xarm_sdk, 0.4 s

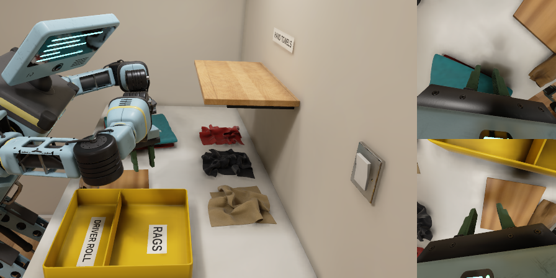R 471 -91 88, 10 -1 -100, -90 -42 -8, 44. L 453 157 95, 10 -2 -99, -90 -42 -8, 27. Base. Camera 536 -1184 661, 11 91 -40, 99 -10 5
right.set_servo_cartesian([470.7, -91.0, 88.5, -175.3, -3.1, -65.2])
right.set_gripper_position(339)
left.set_servo_cartesian([453.0, 156.9, 95.4, -175.2, -3.2, -65.3])
left.set_gripper_position(207)
base.move(0.0, 0.0, 0.0)

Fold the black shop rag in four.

right.set_servo_cartesian([509.5, -76.0, 92.7, -173.4, -6.1, -50.6])
right.set_gripper_position(293)
left.set_servo_cartesian([491.2, 162.7, 96.0, -173.2, -6.4, -50.6])
left.set_gripper_position(184)
base.move(-0.1, 0.0, 0.0)
